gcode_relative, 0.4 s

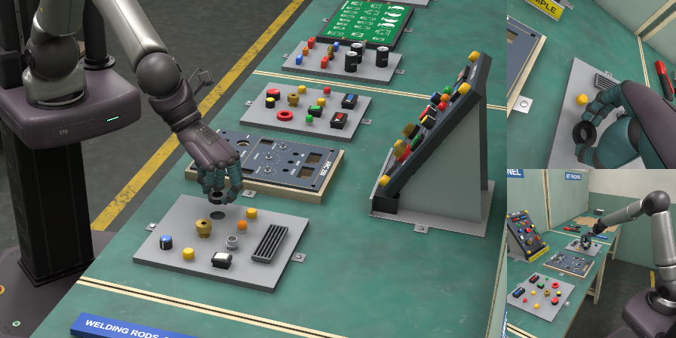R 642 70 55, 0 0 -100, 92 39 0, 30, tips 15 21 124, 24 65 126, 6 66 126, -10 40 62, -21 40 56. Base. Camera 1744 -599 870, -71 48 -51, 56 83 0

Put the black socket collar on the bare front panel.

G91 G1 X-63.1 Y61.8 Z4.8 A0.2 B-0.1 C2.5 S15.3
M100 (ring) 0.1 0.9 -0.7
